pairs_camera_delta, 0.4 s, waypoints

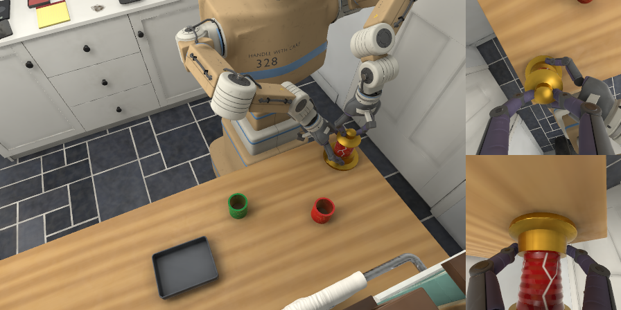R 363 -15 993, 71 53 45, 26 -80 53, 72, tips 0 -46 146, 0 42 146. L 362 -70 911, 5 56 83, -100 6 2, 25, tips 0 21 145, 0 -20 145. Base. Camera 860, -5 -56 -82

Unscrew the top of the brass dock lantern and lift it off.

R: position x=+0 y=+1 z=+0 rotation rx=+0.1 ry=+0.3 rz=+0.5 grip=-15 thumb thumb_x=+0 thumb_y=+38 thumb_z=-9 index index_x=+0 index_y=-54 index_z=-21 | L: position x=+1 y=+1 z=-1 rotation rx=-3.0 ry=-29.5 rz=-43.8 grip=-15 thumb thumb_x=+0 thumb_y=-21 thumb_z=-8 index index_x=+0 index_y=+28 index_z=-12 | base forward=+0 left=+0 turn_left=+0.0
